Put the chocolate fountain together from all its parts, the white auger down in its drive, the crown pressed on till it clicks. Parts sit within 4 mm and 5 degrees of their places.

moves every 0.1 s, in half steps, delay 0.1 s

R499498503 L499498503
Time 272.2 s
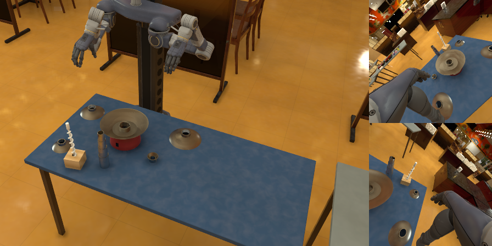C541 R385748651500600500447500415096t515488623i521606624m504606625r487607622l472604602e377757717 L498744643500600500553500585096t515512623i521394624m504394625r487393622l472396602e543751704

R499494503 L499494503
R500484504e502484499 L500484504e499486498
R500470504e500470500 L500468504e500470500
R500456504e500458500 L500456504e500458500
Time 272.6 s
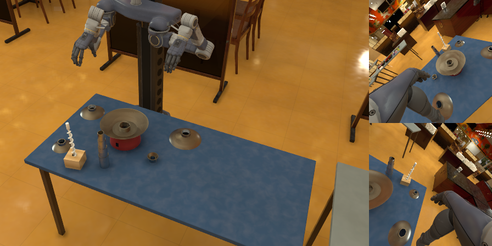C541 R385745651500600500447500415096t515488623i521606624m504606625r487607622l472604602e377755717 L498742643500600500553500585096t515512623i521394624m504394625r487393622l472396602e543750704

R500450504e502452499 L500450504e498454496
R499454503e502454499 L499454503e498458495
R499458503e503458501 L499458503e498460496
R499458503e502460499 L499458503e501458497
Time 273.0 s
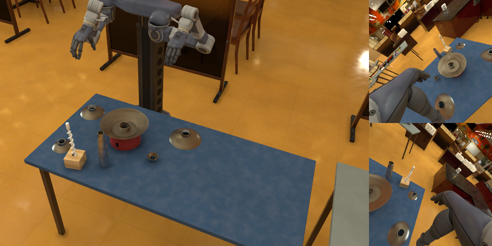C541 R385735651500600500447500415096t515488623i521606624m504606625r487607622l472604602e377745717 L498732643500600500553500585096t515512623i521394624m504394625r487393622l472396602e543740703

R500460504e501462502 L499460503e499462498
R500460504e500460500 L500460504e499462498
R499456503e501456502 L500456504e499458498
R499454503e502454499 L500452504e499456498
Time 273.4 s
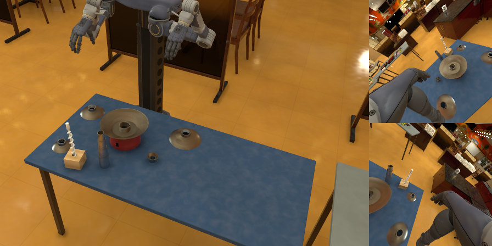C541 R385725651500600500447500415096t515488623i521606624m504606625r487607622l472604602e378734717 L498722643500600500553500585096t515512623i521394624m504394625r487393622l472396602e543729703

R500462504e502462499 L499462503e499462498
R500468504e500468500 L499468503e500468500
R499474503e499474503 L499474503e503474503
hold
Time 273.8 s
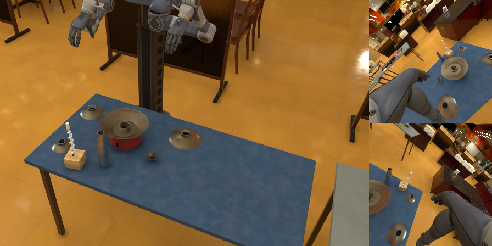C541 R385718651500600500447500415096t515488623i521606624m504606625r487607622l472604602e378728717 L498715643500600500553500585096t515512623i521394624m504394625r487393622l472396602e543723703

hold
hold
hold
hold
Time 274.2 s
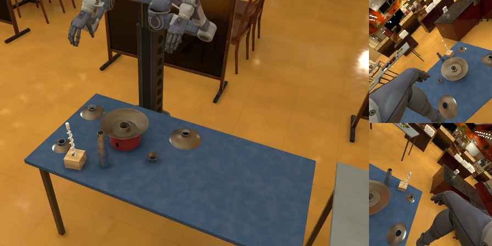C541 R385718650500600500447500415096t515488623i521606624m504606625r487607622l472604602e377727717 L498715643500600500553500585096t515512623i521394624m504394625r487393622l472396602e543722704

hold
L500496504 B503505504
B508514512
B515525521
B521535529
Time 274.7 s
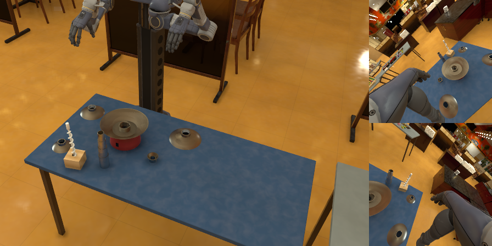C541 R388717648500600500448500415096t515488623i521606624m504606625r487607622l472604602e380727713 L501714643500600500552500585096t515512623i521394624m504394625r487393622l472396602e546721703

B525543536
B528550542
B530554545
B531555546
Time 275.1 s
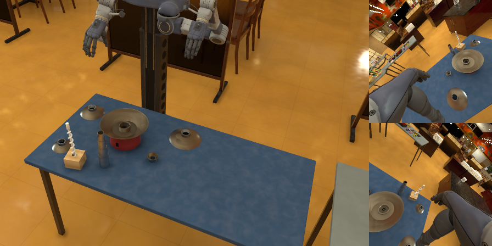C541 R417718620500600501459500409096t515488623i521606624m504606625r487607622l472604602e404727681 L530715628500600500541500591096t515512623i521394624m504394625r487393622l472396602e569722694

B530554546
B529552544
B526548540
B523540534
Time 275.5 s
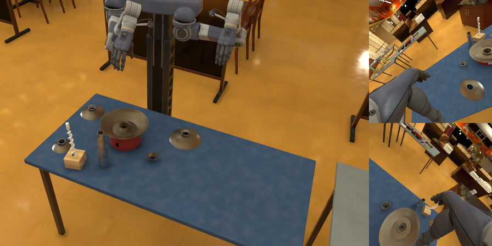C541 R449718598500600500470500405096t515488623i521606624m504606625r487607622l472604602e424727660 L560715619500600500530500595096t515512623i521394624m504394625r487393622l472396602e588722690

B518531527
B513521518
B507511509
hold
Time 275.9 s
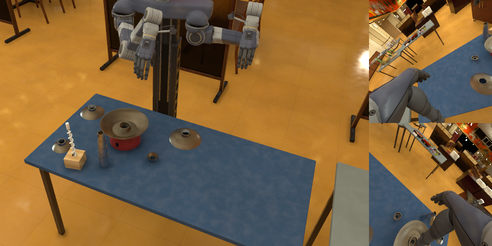C541 R473718584499600501478500402096t515488623i521606624m504606625r487607622l472604602e442727645 L581715615499600500522500598096t515512623i521394624m504394625r487393622l472396602e603721689

hold
hold
hold
hold
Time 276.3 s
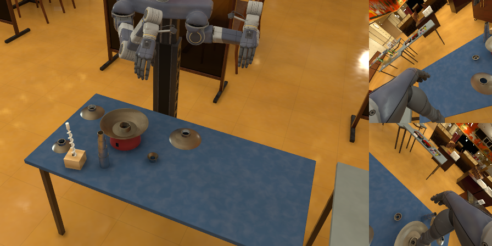C541 R472717585500600500479500402096t515488623i521606624m504606625r487607622l472604602e442727644 L581714616500600500521500598096t515512623i521394624m504394625r487393622l472396602e603721688

hold
hold
hold
hold
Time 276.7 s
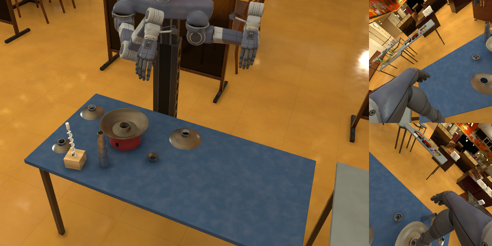C541 R473718584500600500479500402096t515488623i521606624m504606625r487607622l472604602e443727644 L582715615500600500521500598096t515512623i521394624m504394625r487393622l472396602e603721688

hold
Rm500498500
Ri498500500m500481499r500489501l500498501
Ri496500500m500456485r500458494l502476507
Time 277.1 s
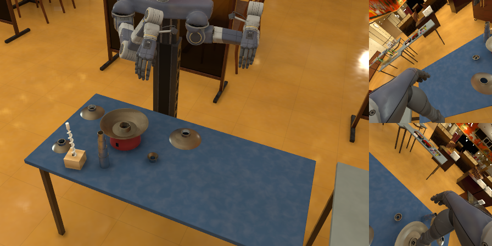C541 R473718584500600500479500402096t515488623i521606624m504606625r487607622l472604602e443727644 L582714616500600500521500598096t515512623i521394624m504394625r487393622l472396602e603721688

Ri495500500m502444462r502436467l506446496
Rm502458456r503448447l507438468 L497498503
Ri498500500m502481468r502477454l504461454
Rr501497475l502488462
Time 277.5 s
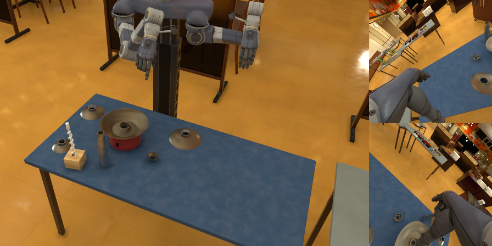C541 R473718584500600500479500402073t515488623i516605624m505548592r489543592l477551599e443727644 L582714616500600500521500598096t515512623i521394624m504394625r487393622l472396602e603721688

Rm500499493r500500493
Rm500500495r500500498
Rr500500498l500500498 Lm500502500
Rr500500499 Li498500500m500519499r500511501l500502501
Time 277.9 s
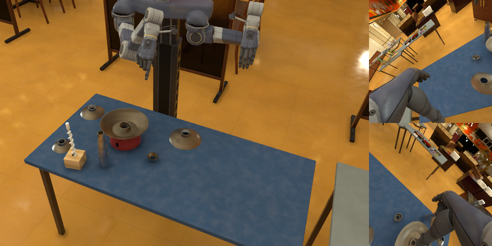C541 R473718584500600500479500402072t515488623i516605624m506543576r490540567l479539561e443727644 L582715615500600500521500598096t515512623i521394624m504394625r487393622l472396602e603721688

Li496500500m500544485r500542494l502524507
Li495500500m502556462r502564467l506554496
Lm502542456r503552448l507562468
Li498500500m502519468r502524453l504539454
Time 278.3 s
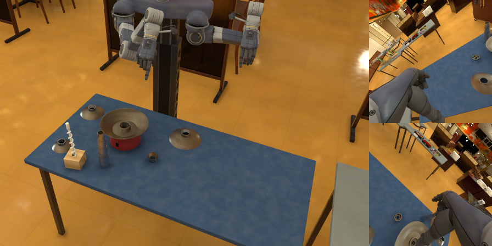C541 R473718584500600500479500402072t515488623i516605624m506544574r490540566l478539560e443727644 L582714616500600500521500598081t515512623i517394624m504438610r488436614l474422609e603721688

hold
Lm500501493l500499484
Rt500501500i500499500 Lt500499500i500501500m500500495r500500497l501500495
R489506500499502498500t500509501i500491501 L492510501501502502500t500491501i500509501l501500497
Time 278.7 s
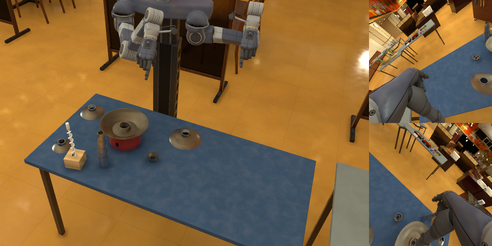C541 R473718584500600500479500402072t515488623i516605624m506544574r490540566l478539560e443727644 L582714616500600500521500598072t515512623i516395624m506457578r490460568l478461563e603721688

R472520497498504495500t500511501i500489501 L483526501502504505500t500487501i500511501l501500498
R451536489495506489500t500515501i500486501 L471550498504506509500t500492501
R434552484493506484500t500509501i500491501m500500499r500500499l501500499 L461570496506508513500t500494500i500507500
R421562480492508482500t500504500m501500500r500500499l501500500 L454582494506510515500t500495501i500506501e491564495
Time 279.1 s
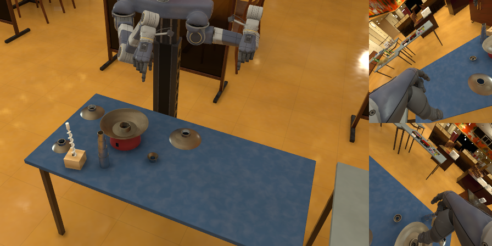C541 R468722583504600498476499403055t515499624i516594625m506544574r490540566l478539560e439732644 L578721615496600502524499597055t515501624i516405625m506456574r490460566l479461560e603727687

R417566480491510480500t500506500i500494500 L452588495507512516500t500486501i500514501m500500498r500500498l500500498e487570501
R417568480491510480500t500516500i500485500m500500498r500501498l500501498 L453590497507512516500t500495500i500505500m501500500r501500500l500500499e482572499
R419568481492510482500t500505500i500497500m499500500r500500501l500500499 L452590495509510516500t500501499i500497499m500500501r500500501e479572496
R419568481492510482500t500497500i500505500r500500501l500500501 L450592496509510516500m500500501r500500501l500500501e475570498
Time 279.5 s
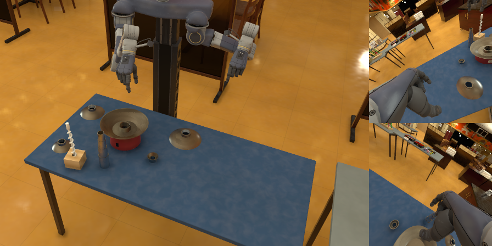C541 R449738576520598491469497405035t515512625i516580626m506544573r490540565l479539559e425754649 L567742613483598509533497594040t515492625i516416626m506456573r490460565l479461559e599746687

R417568480489510481500l500500501 L450592496507512516500i499495500e471570500
R417568480489510481500m500500501l500500501 L452590495507512516500e468568501
R419570481492512482500 L451590493507510516500e465564500
R424572481491512480500 L451590493507510516500e463560501
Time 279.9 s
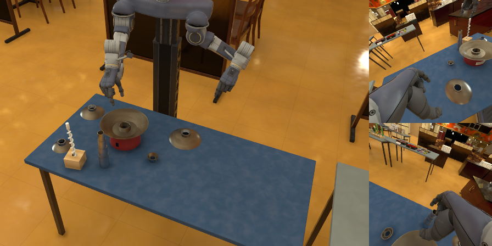C541 R434751572531593483462496408044t515506625i516588626m506544574r490540566l479539560e419764655 L557760612473595517541495591049t515496624i515409625m506456574r490460566l478461560e594757687

R426578482491510480500 L452592495507512516500e461556502
R432582484491510480500 L452592495507512516500e461550500
R437586486491510480500 L451592493507510516500e460546498
R442592488489510481500 L451590493507510516500
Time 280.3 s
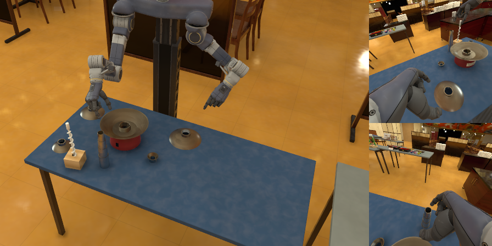C541 R417771566545585474453497412045t515506625i516588626m506544574r490540566l479539560e415776666 L545783610462589526550496587049t515497624i515409625m506456574r490460566l478461560e584772688

R447594489489512481500 L452590495507510516500
R454594490491512480500 L452592495507510516500
R462592493492510482500 L451592493507510516500
R470580496492508486500 L451590493508512514500e473518479
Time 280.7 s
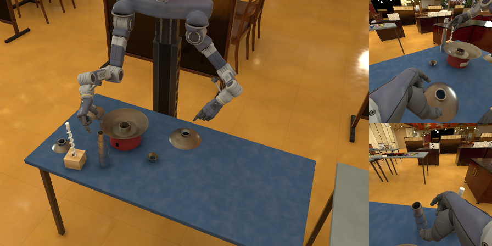C541 R408788563554577465447499415045t515506625i516588626m506544574r490540566l479539560e414781673 L535801609454582534556497583049t515497624i515409625m506456574r490460566l478461560e576779687

R477558497493506490500 L454586494506510515500e478512475
R488532499497504493500 L463570497506508513500
R496510502 L473550499504506509500
L484528498
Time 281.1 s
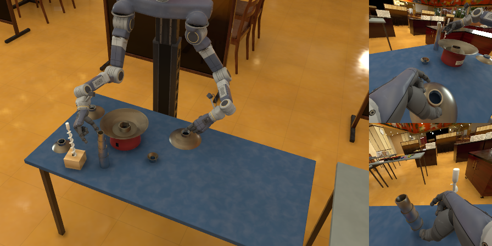C541 R403802562558571460443500418045t515506625i516588626m506544574r490540566l479539560e414783676 L525819608448574542563499578049t515497624i515409625m506456574r490460566l478461560e571782682

L494510501
hold
L499498503500500500500
hold
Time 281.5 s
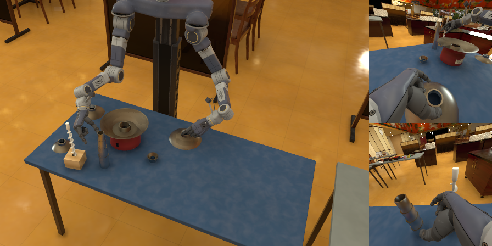C541 R403802562558571460443500418045t515506625i516588626m506544574r490540566l479539560e415784676 L523823607448573543564500577049t515497624i515409625m506456574r490460566l478461560e569783681

hold
L501498502
hold
R500498504 L502496504
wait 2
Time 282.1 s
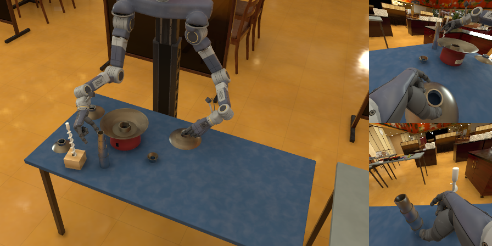C541 R403802562558571460443500418045t515506625i516588626m506544574r490540566l479539560e415784676 L523823607448573544564500577049t515497624i515409625m506456574r490460566l478461560e569783681

hold
R510502493
R522508486t500503500i500497500
R532516479t500504500
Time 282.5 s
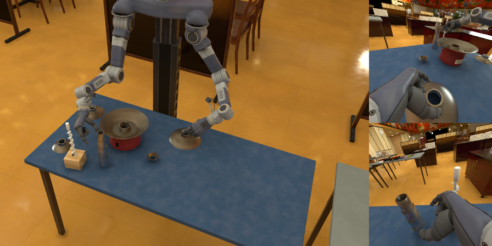C541 R405802561558570460443500418045t515506625i516588626m506544574r490540566l479539560e415783676 L523822608448573544564500577049t515497624i515409625m506456574r490460566l478461560e569783681

R534518478i500496500
R536520477t500503500i500496500
R532520479t500503500
R527520482t500503500i500496500
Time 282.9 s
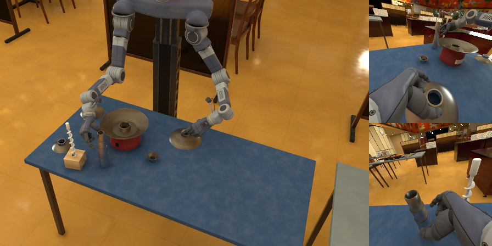C541 R412807556558571460443500418039t515510625i516583626m506544574r490540566l479539560e417782674 L523822608448573544564500577049t515497624i515409625m506456574r490460566l478461560e569783681

R520514487t499503500i499496500
R513506494t500503500i500496500
Rt500503500i500495500
R499500503t500504500i500495500
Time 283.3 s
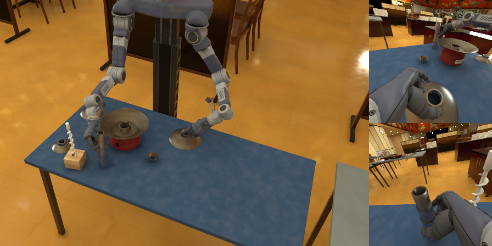C541 R416809553558571460443500418033t515513625i515579626m506544574r490540566l479539560e418781672 L524822608448573544564500577049t515497624i515409625m506456574r490460566l478461560e570783681

Rt500504500i500494500
Rt500504500i499494500
Rt500505500i500494500
Ri500499500
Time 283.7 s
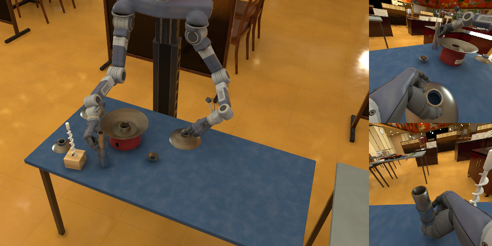C541 R416810553558571460443500418026t515518625i515573626m506543574r490540566l479539560e418781672 L523822608448573544564500577049t515497624i515409625m506456574r490460566l478461560e569783681

Rt500505499i500493498
R499496503t501514497i502483496m500500497r500500497l500500498
R499478503t502523494i503474492l501500497
R499454503t503526493i504473492m500500497r500500497
R500424504498500501500t503527493m500500497r500500497l501501497
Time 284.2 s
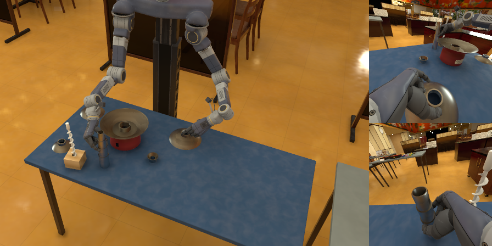C541 R416808553558571460443501418024t515519624i515571625m506544572r490540564l479539558e418781672 L523822607448573544564500577049t515497624i515409625m506456574r490460566l478461560e570783681

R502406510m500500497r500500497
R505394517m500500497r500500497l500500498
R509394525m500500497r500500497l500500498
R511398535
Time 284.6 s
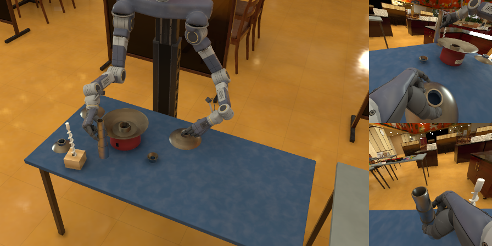C541 R417790555558571460443500418023t515519624i516571626m506544569r490540561l479540555e418780670 L523822608448573544564500577049t515497624i515409625m506456574r490460566l478461560e569783681

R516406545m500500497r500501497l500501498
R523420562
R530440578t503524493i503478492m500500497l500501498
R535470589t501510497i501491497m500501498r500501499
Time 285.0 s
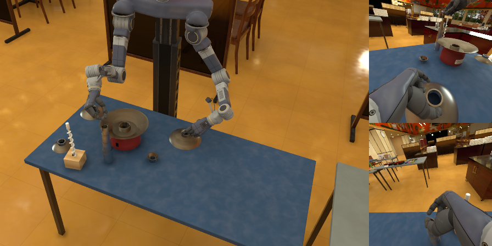C541 R420770564558571459443499418000t517539620i518550620m506544565r490541558l478541553e419780670 L523822608448573544564500577049t515497624i515409625m506456574r490460566l478461560e569783681

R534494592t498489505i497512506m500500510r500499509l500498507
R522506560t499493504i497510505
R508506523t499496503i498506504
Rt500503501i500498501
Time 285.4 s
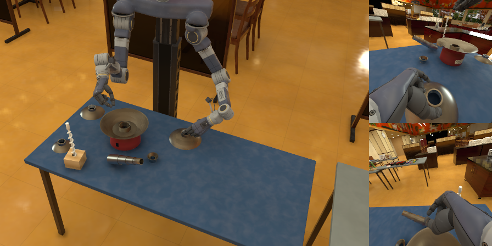C541 R427766581558571459443499418002t515534623i517557625m506543572r491540564l478539557e422786679 L524822608448573544564500577049t515497624i515409625m506456574r490460566l478461560e569783681

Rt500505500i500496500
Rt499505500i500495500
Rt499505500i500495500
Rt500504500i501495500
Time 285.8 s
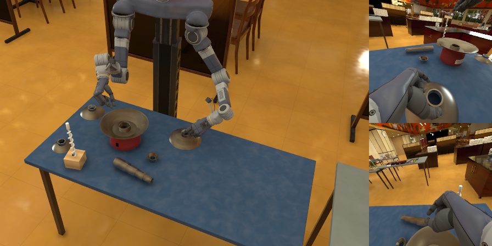C541 R427766581558571460443500418000t515537624i516555626m506544574r490540566l478539559e422786679 L523822607448573544564500577049t515497624i515409625m506456574r490460566l478461560e570783681

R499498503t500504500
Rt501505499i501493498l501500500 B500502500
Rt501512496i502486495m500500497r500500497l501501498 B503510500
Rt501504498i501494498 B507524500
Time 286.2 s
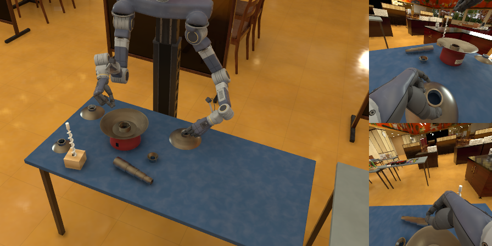C541 R427766581558571460443500418000t515540625i517552626m506544574r490540566l479539559e423786678 L524822607448573544564500577049t515497624i515409625m506456574r490460566l478461560e571783680

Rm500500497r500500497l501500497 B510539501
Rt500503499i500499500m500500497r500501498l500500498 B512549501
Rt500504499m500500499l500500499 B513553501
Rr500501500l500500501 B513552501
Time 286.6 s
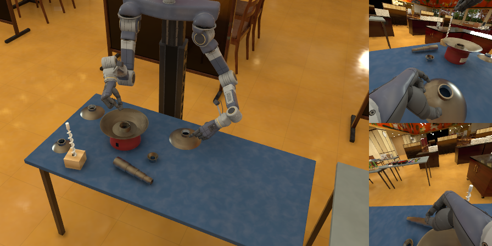C541 R441766574558571460443500418000t515539624i517549625m506544571r490540563l479539556e436786672 L537822601448573544564500577049t515497624i515409625m506456574r490460566l478461560e584783674

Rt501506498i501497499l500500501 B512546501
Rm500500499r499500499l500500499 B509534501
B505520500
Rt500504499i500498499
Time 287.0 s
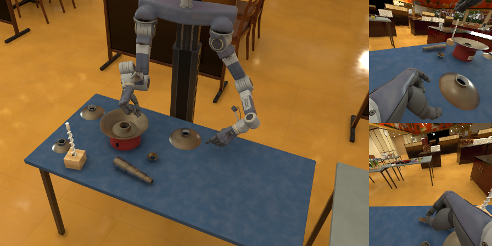C541 R461766564558571460443500418000t515539624i517550625m506544570r490541563l479540557e454786662 L557823591447573544563500577049t515497624i515409625m506456574r490460566l478461560e602783665

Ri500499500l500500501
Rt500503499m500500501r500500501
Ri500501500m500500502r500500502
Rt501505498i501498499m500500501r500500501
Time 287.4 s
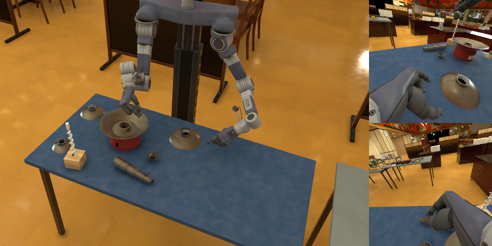C541 R460766565558570460443500418000t514539625i517550625m506544570r490541562l478540556e456786662 L557822591448573543564500577049t515497624i515409625m506456574r490460566l478461560e603783664

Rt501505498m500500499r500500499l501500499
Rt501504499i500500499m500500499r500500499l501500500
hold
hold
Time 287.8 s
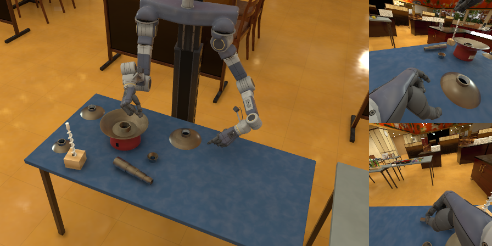C541 R462766564558571460443500418000t515538624i518549625m506544570r490540562l479540556e456786662 L558823591447573543564500577049t515497624i515409625m506456574r490460566l478461560e604783664

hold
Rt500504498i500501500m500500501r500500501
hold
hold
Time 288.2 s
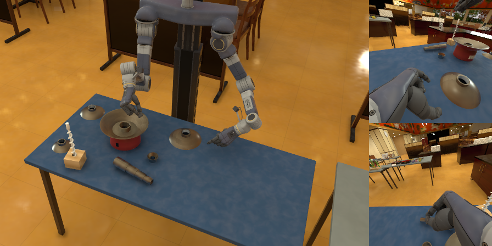C541 R462766564558571460443500418000t514538624i518549625m506544570r490540562l479540557e456786662 L558822591447573543564500577049t515497624i515409625m506456574r490460566l478461560e604783664

Rt501505499i501500500
R500504500501500502500t500503499i500502500r500500499
R499520492501500508500t500491501i498515503m500500501r500500501l500500501
R497538484505500515500t500474501i497533503m500500503r500500502l500500502
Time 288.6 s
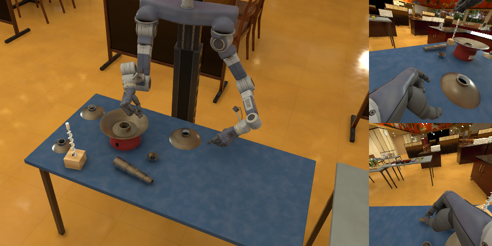C541 R461768563556572460443499418000t514537624i518550625m506544571r490540563l479540557e456786662 L558822591447573543564500577049t515497624i515409625m506456574r490460566l478461560e604783664

R498560475509500525500t501467500i498539501m500500503
R496574467509502531500r500500502l500500502
R495582465510502533500t500488499m500500501
R497586464511502535500i500505498
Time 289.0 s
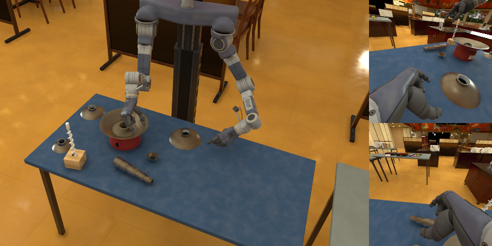C541 R460782557542584465444494418044t515506624i516586627m506544574r490540565l478539559e456786662 L558822591447573543564500577049t515497624i515409625m506456574r490460566l478461560e604783664

R496586462511502535500i500501499
R496584462511502535500i499499499
R496584462511502535500
R496584462510502533500t500501500
